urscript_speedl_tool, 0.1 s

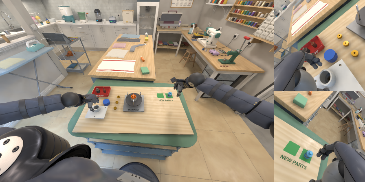R 294 484 465, 0 100 0, 12 0 99, 59, tips 14 9 124, 24 84 126, 6 83 125, -10 40 66, -21 39 59. L -295 533 374, 0 100 0, -3 0 -100, 57, tips 15 -11 124, 24 -83 126, 6 -83 125, -10 -40 66, -21 -39 60. Base. Head 22 46. Camera 647, 0 72 70, 100 0 0

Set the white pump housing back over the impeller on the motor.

speedl(in_tool([0.000, 0.000, 0.000, 0.00, 0.00, 0.00]), a=5) # right
rq_move(99) # right
set_thumb([0.000, 0.000, 0.000]) # right
set_index([0.000, 0.000, 0.000]) # right
set_middle([0.000, 0.000, 0.000]) # right
set_ring([0.000, 0.000, 0.000]) # right
set_little([0.000, 0.000, 0.000]) # right
speedl(in_tool([0.002, -0.006, 0.037, 0.00, 0.00, 0.00]), a=5) # left
rq_move(103) # left
set_thumb([0.000, 0.000, 0.000]) # left
set_index([0.000, 0.000, 0.000]) # left
set_middle([0.000, 0.000, 0.000]) # left
set_ring([0.000, 0.000, 0.000]) # left
set_little([0.000, 0.000, 0.000]) # left
set_base([0.000, 0.000, 0.00])
set_head([0.00, 0.00])
